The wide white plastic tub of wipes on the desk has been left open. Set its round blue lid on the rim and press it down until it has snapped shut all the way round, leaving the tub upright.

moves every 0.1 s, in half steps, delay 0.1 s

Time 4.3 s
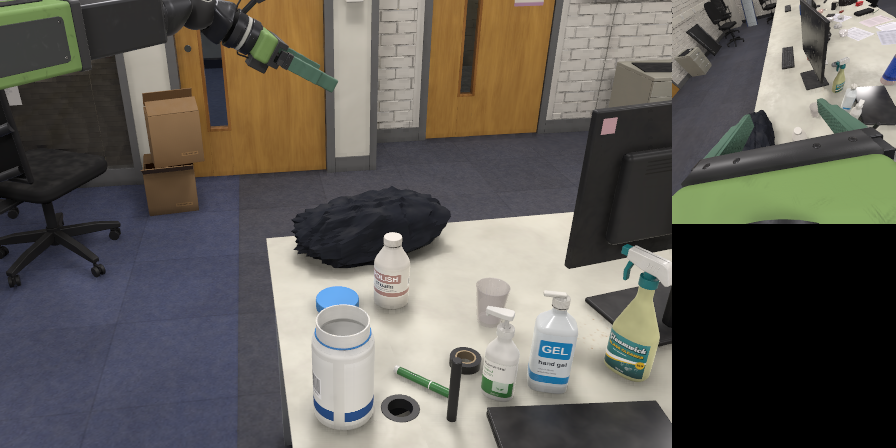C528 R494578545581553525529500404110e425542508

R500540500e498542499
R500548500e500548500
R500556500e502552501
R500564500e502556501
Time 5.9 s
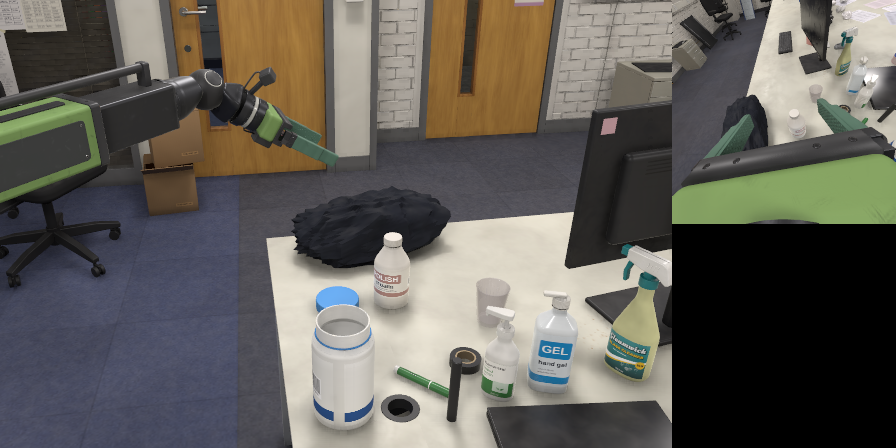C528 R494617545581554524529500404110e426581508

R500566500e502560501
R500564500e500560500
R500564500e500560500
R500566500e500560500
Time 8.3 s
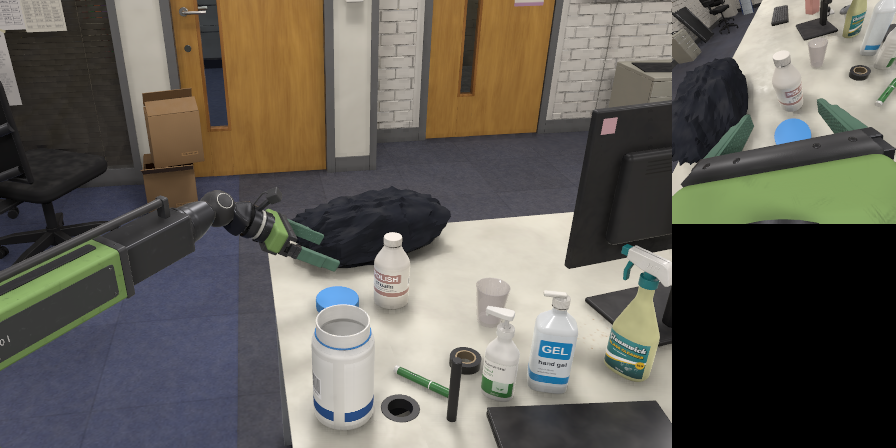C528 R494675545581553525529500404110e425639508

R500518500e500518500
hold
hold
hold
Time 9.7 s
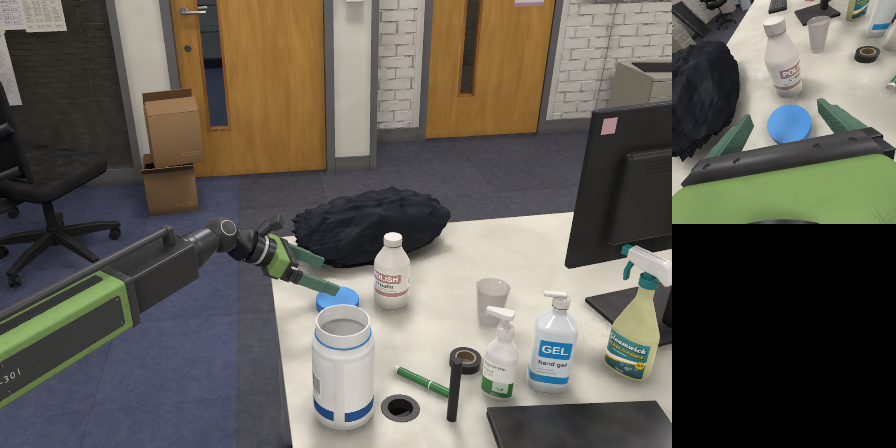C528 R494691545581554524529500404110e426656508

R500540500e497548498
Re497528498
hold
hold
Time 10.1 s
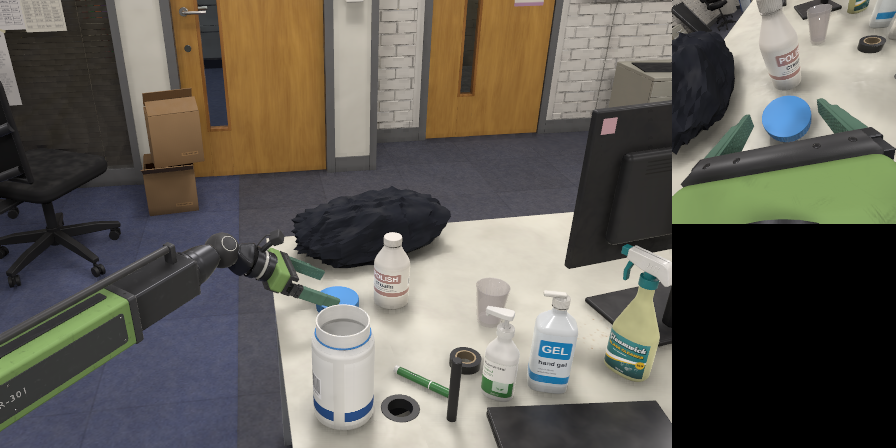C528 R494697545581552525529500404110e425662508

hold
R508508502498500503500
R513516505496500507500
R523528509495500513500
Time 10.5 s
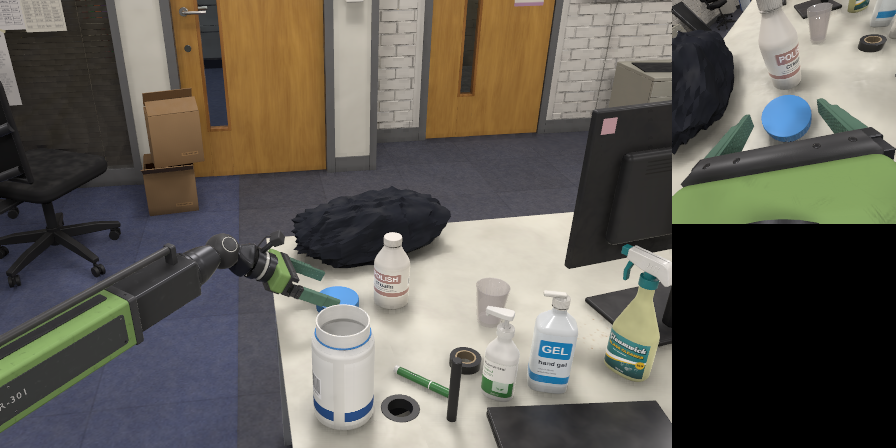C528 R495698545581554524529500404110e427662509

R529534510495500516500
R531534511495500516500
R527530509495500516500
R519524507
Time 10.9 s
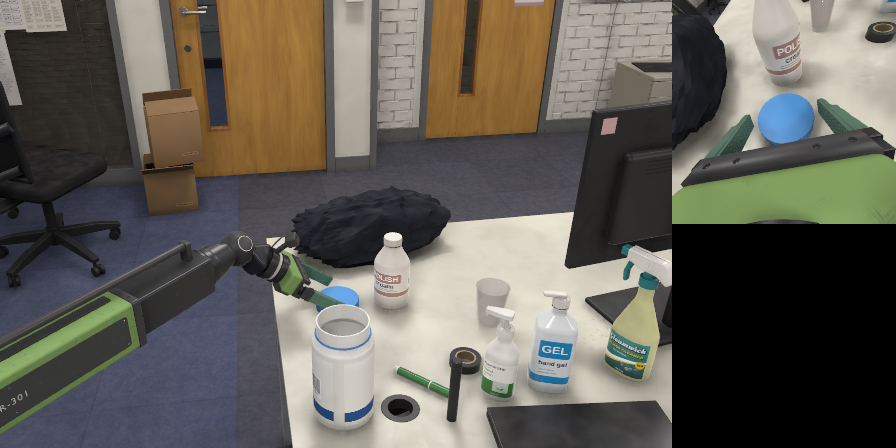C528 R500703547576561522529500404110e434662512

R514518504498500508500
hold
hold
R502502501
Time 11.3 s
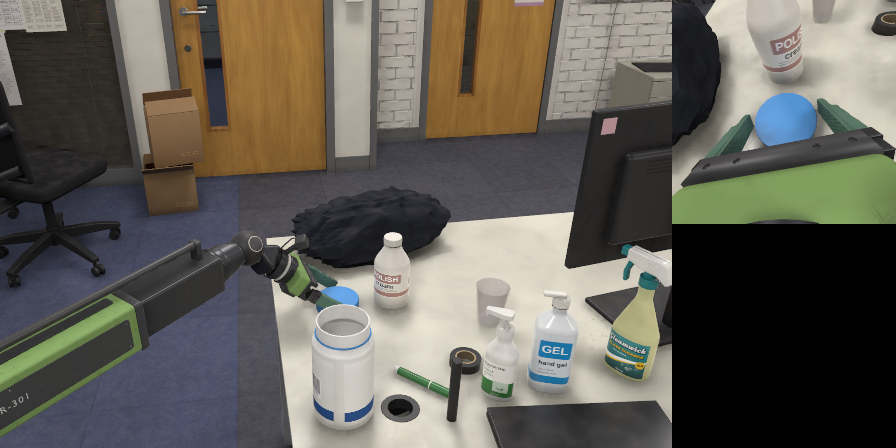C528 R501706547574564522529500404110e437663513

R502500501499500502475
hold
hold
hold
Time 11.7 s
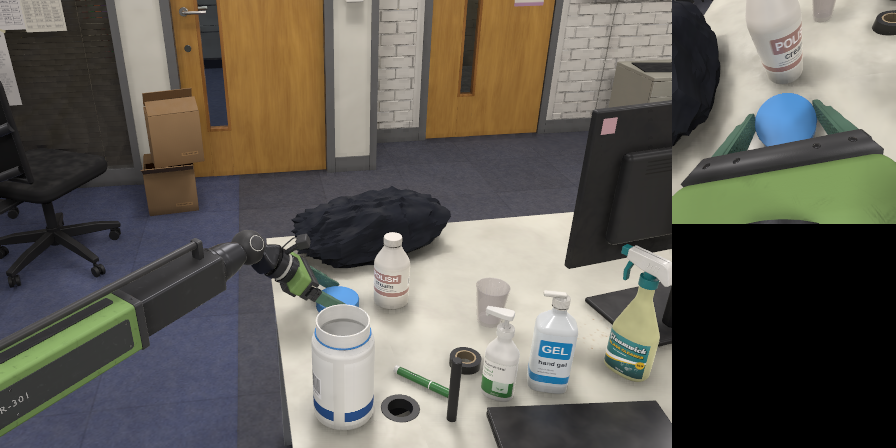C528 R502706547573565522529500404091e437662513

hold
hold
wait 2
R500494500
R500484500e499484497
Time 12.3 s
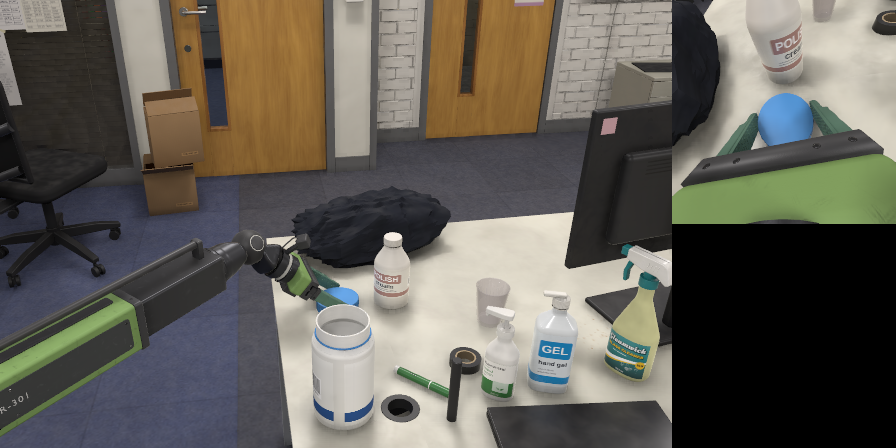C528 R502706547573565522529500404086e437662513

R500468500e499470497
R500454500e499456497
R500440500e498446496
R500428500e493442496
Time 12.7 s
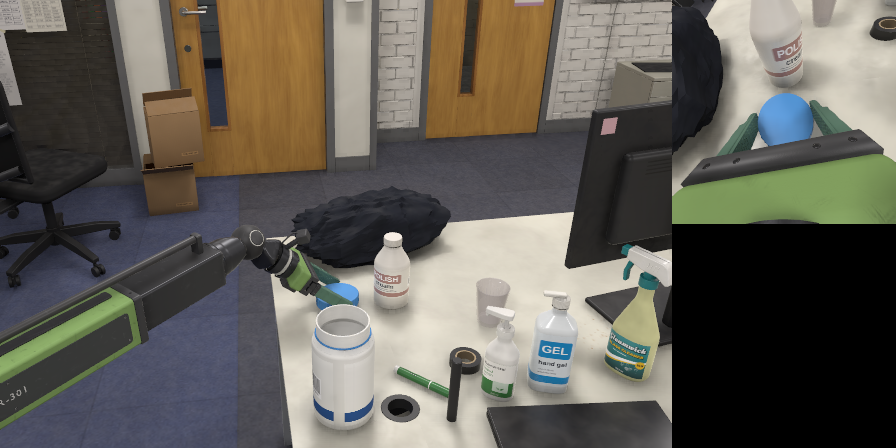C528 R502701547573565522529500404086e437656513

R500428500e493440496
R500428500e495440497
R499432502e497440498
R499432502e497440498
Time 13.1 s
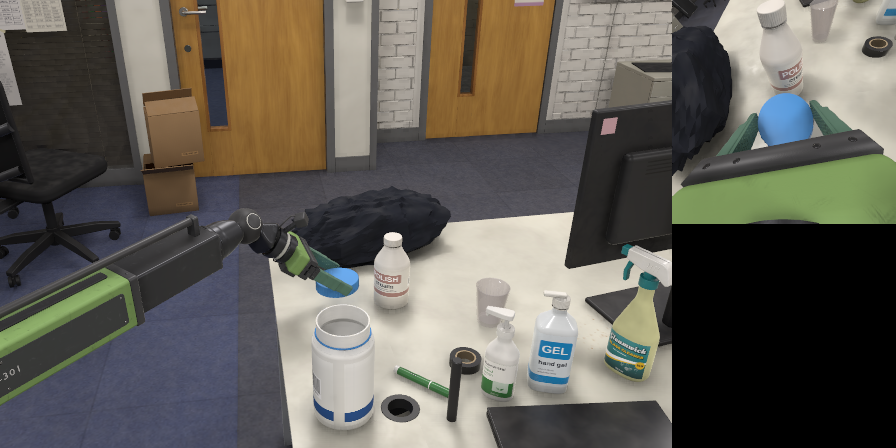C528 R502691547574563522529500404086e437649513

R500434500e499440497
R500434500e499440497
R500434500e499440497
R500432500e499440497
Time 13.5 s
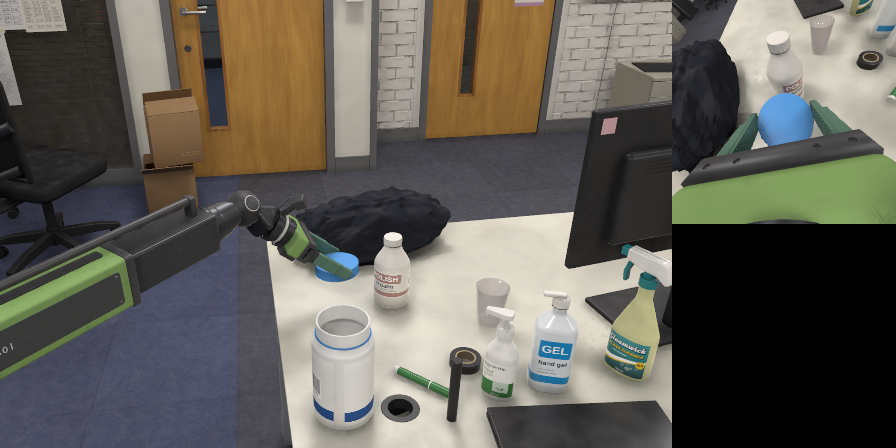C528 R502681547574563522529500404086e437639513

R500434500e499440497
R500434500e499440497
R500436500e499440497
R500436500e501440498
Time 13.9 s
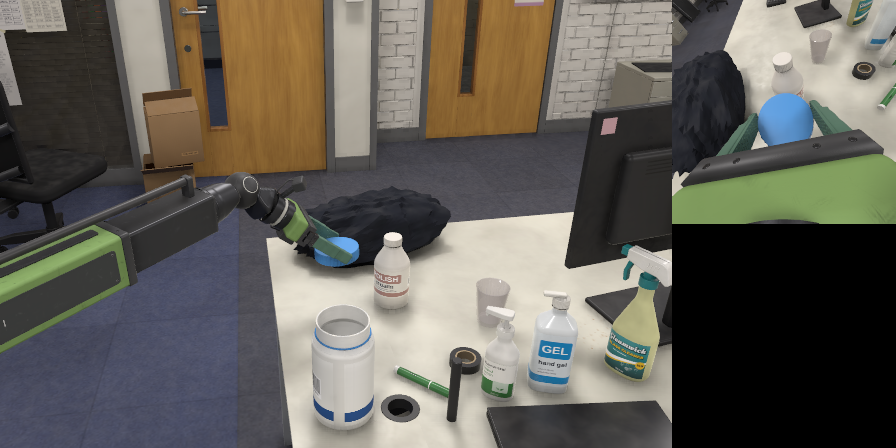C528 R502670547574563522529500404086e437626513

R500440500e503440499
R500450500e504444500
R500466500e504460500
R500482500
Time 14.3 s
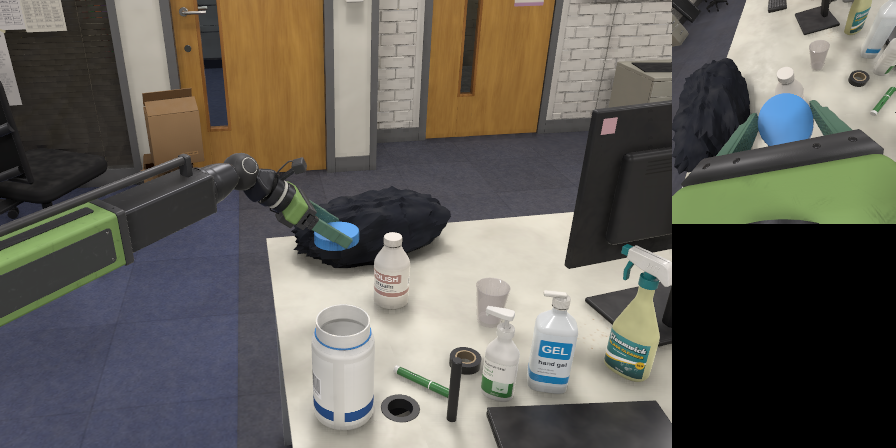C528 R502661547573564522529500404086e437617513

hold
hold
hold
R500484493504500493500
R502468480506504485500
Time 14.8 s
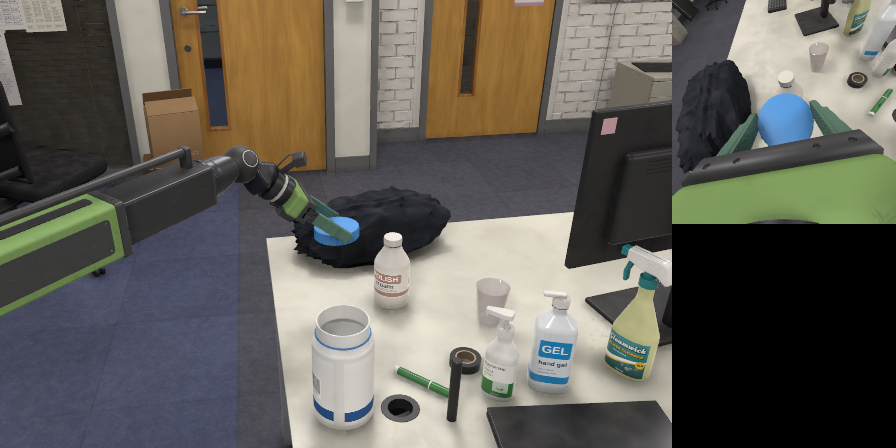C528 R502659547573564522529500404086e437616512

R508456444507510476500
R515450409507518476500
R519456378505524480500
R519468362503528483500
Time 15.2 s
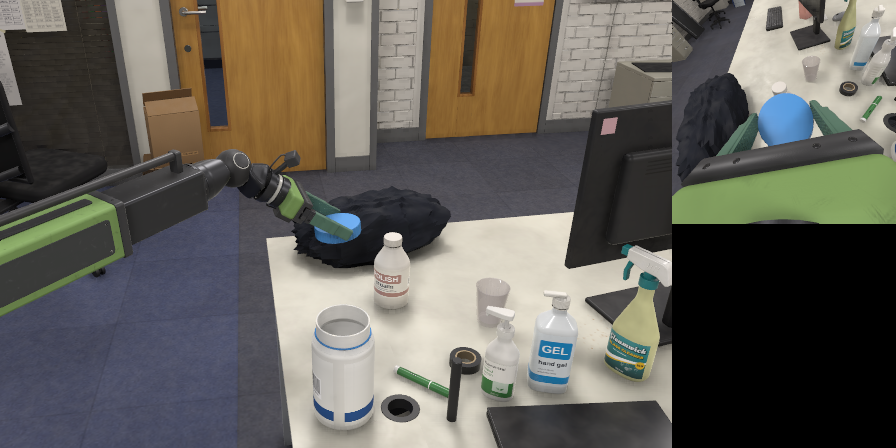C528 R503653537581555519523500403086e433616503

R517478357502530489500
R515486353501532494500
R513492352499532497500
R510496350498534499500
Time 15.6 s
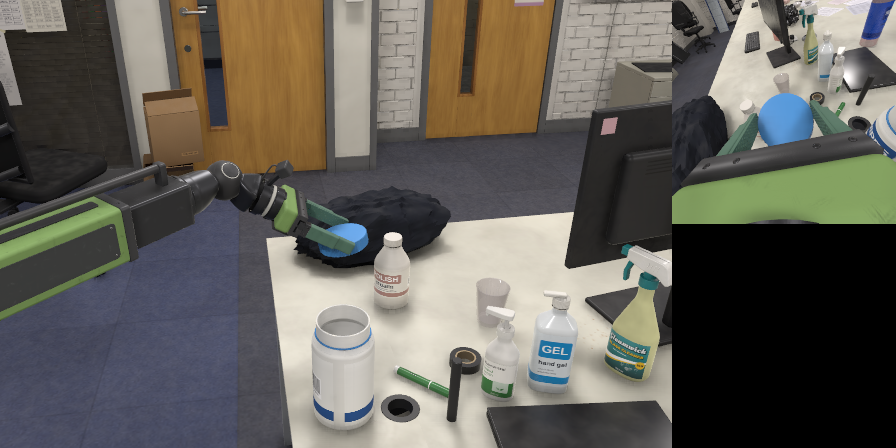C528 R505650517586550508509501400086e431616493

R505498350498534499500
R501500349500536500500
R497500349500536500500
R494500353500536500500
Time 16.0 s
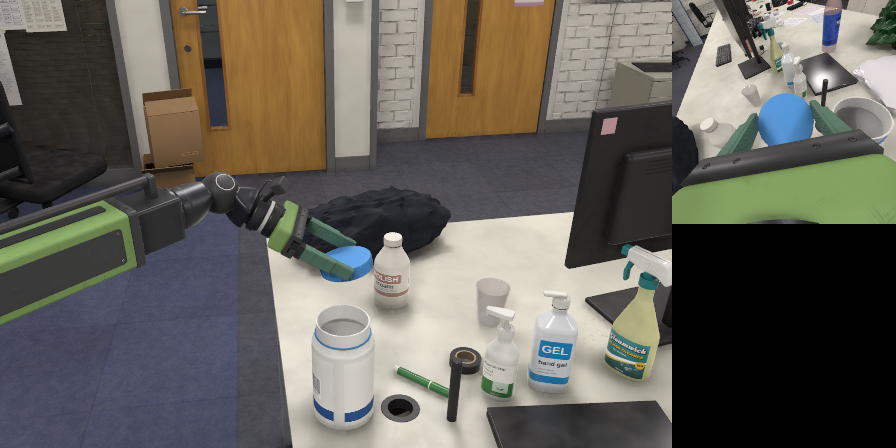C528 R506649490586549491489501401086e430616477

R491500367499532502500
R489500384497530501500
R490500415499522502500
R492500439499516502500
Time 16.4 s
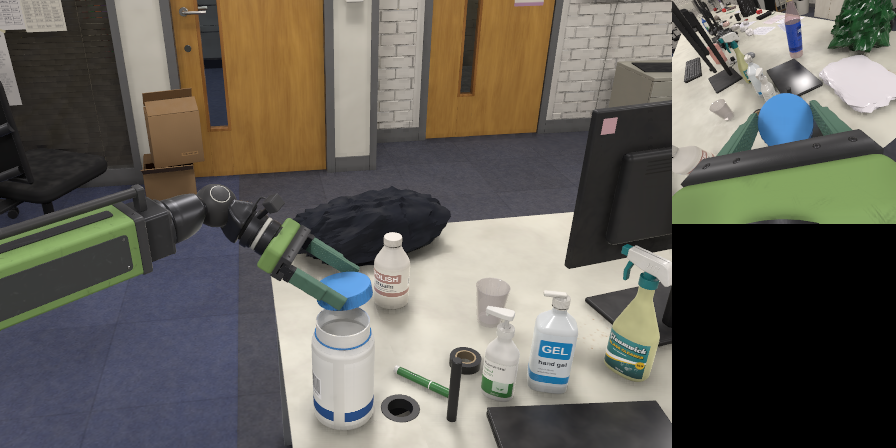C528 R504649469584549476472501404086e429616468

R495500465500510500500
hold
hold
hold
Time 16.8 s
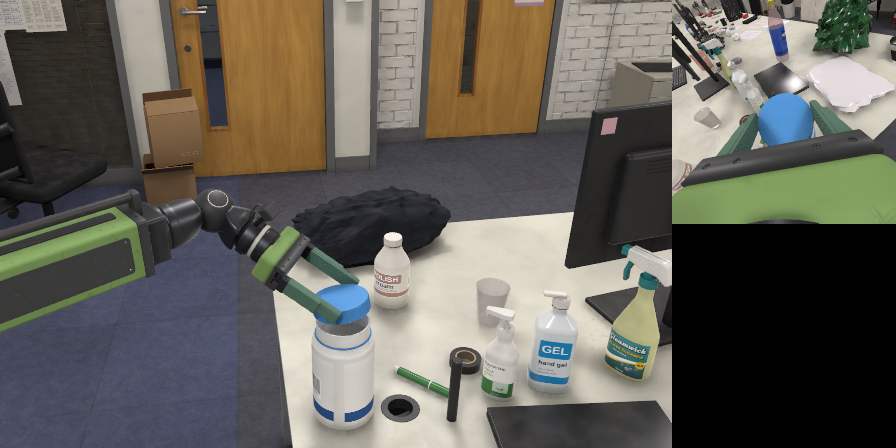C528 R503649463582549472467501406086e429616466

hold
R500510500500500504500
R499518502501500510500
R499522502502500513500
R499522502503500511500
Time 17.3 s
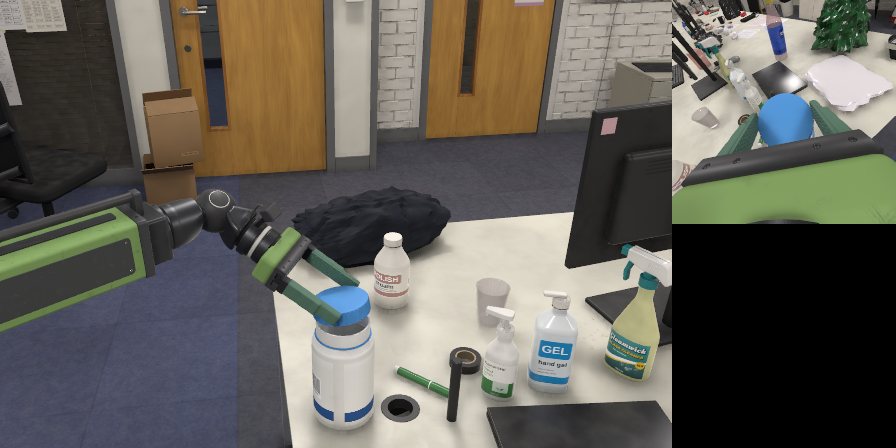C528 R503651463581552471466500406086e430616466

R500518500504500509500
R503516499502500508500
R503516499502500508500
R505516499502500508500
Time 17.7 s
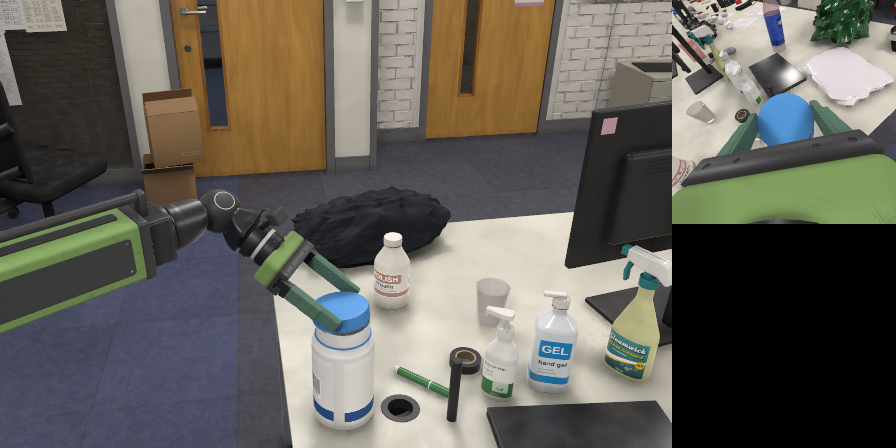C528 R503654463578556472466500406087e432616466

R505516499502500508500
R503518499504500509500
R503522499503500511500
R503526499502500513500
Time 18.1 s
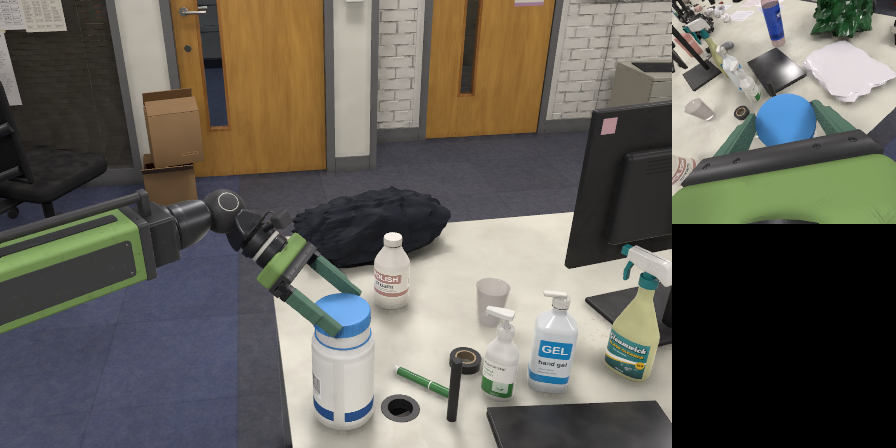C528 R503656463576559474467502406094e433616465

R504526498499502513500
R507522497497502512500
hold
R500504500
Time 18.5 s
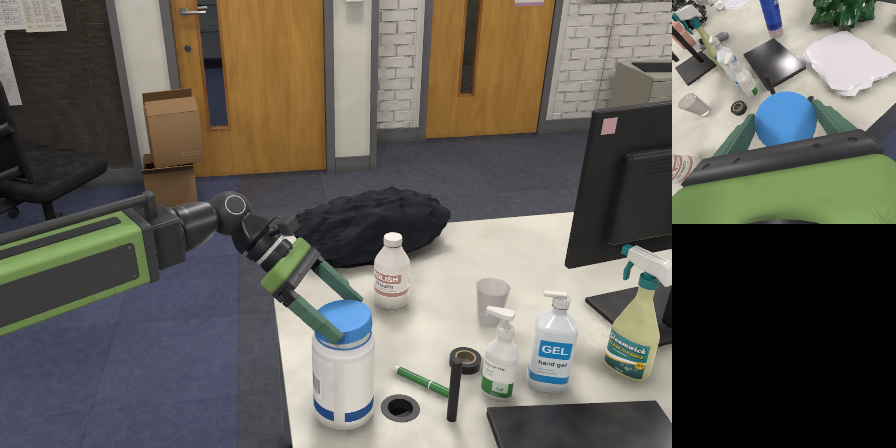C528 R504659463573564474466500406095e436616465

hold
R500500500500500500500
hold
hold
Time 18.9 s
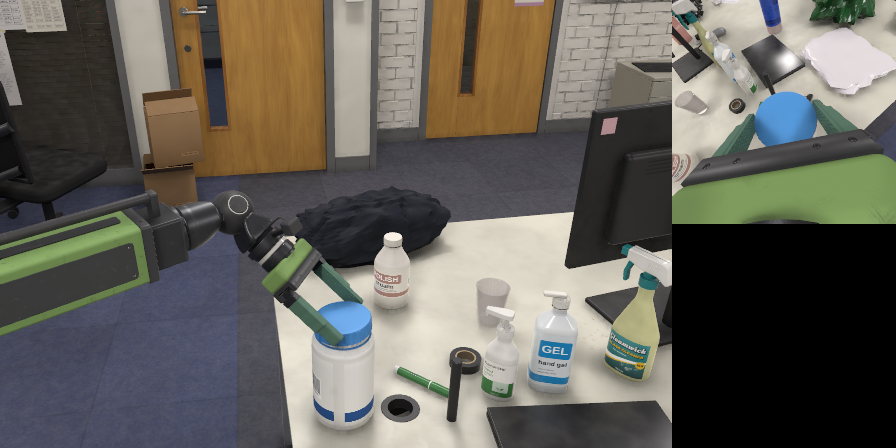C528 R504660463571565474466500406095e436616465

R500500500
R500506500e498508499
R500510500e498514499
R500510500e498512499
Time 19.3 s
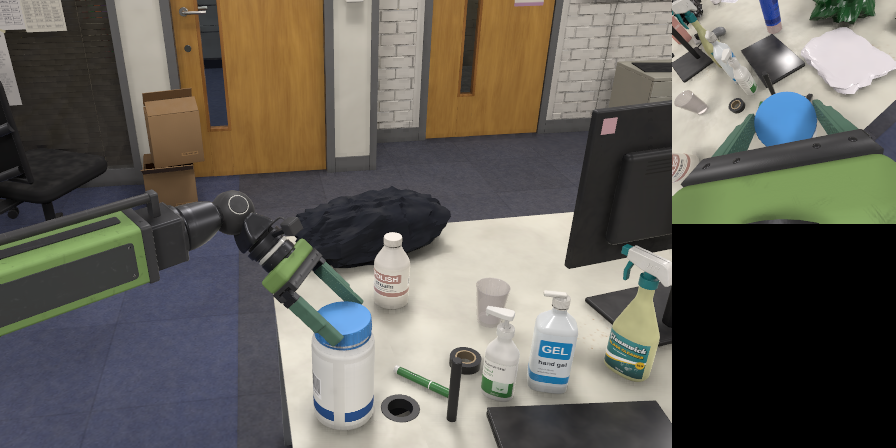C528 R504660463571565474466500406095e436616465

hold
hold
hold
hold
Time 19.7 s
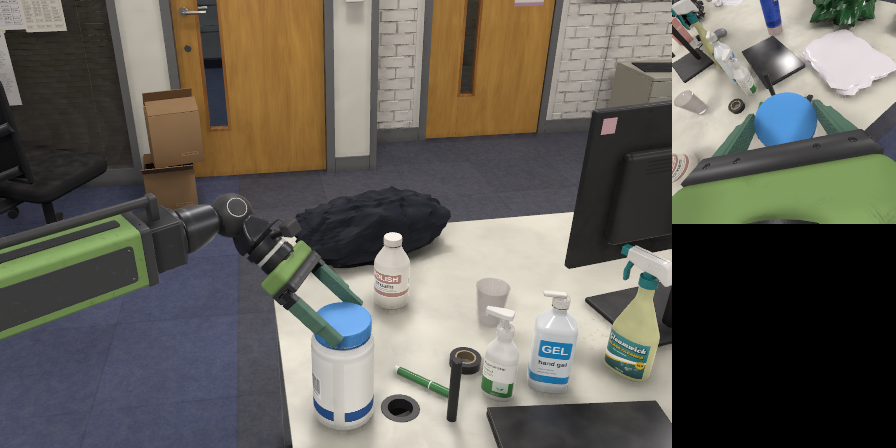C528 R504660463572564474467499406095e436618465

R500502500
R500496500
R502494501
hold
hold
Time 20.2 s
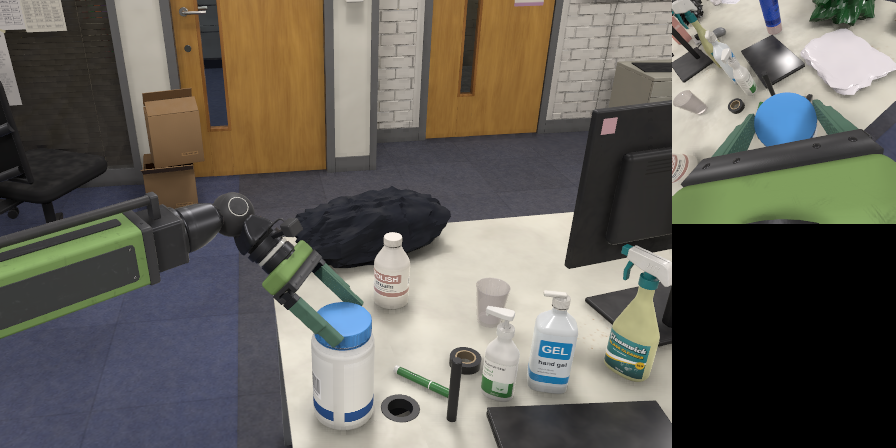C528 R504660463571565474466499406095e436617465

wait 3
R498500499
hold
R498502499
hold
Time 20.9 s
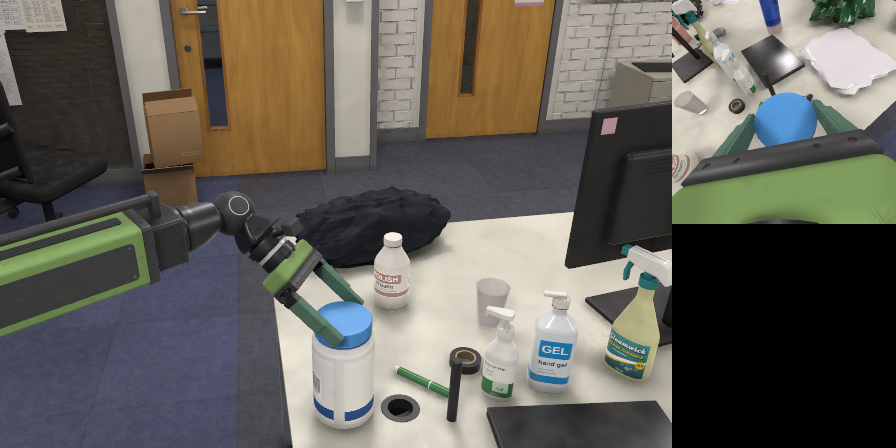C528 R504660463571565474466500406095e436617465

hold
R499500502498500499515
hold
hold
hold
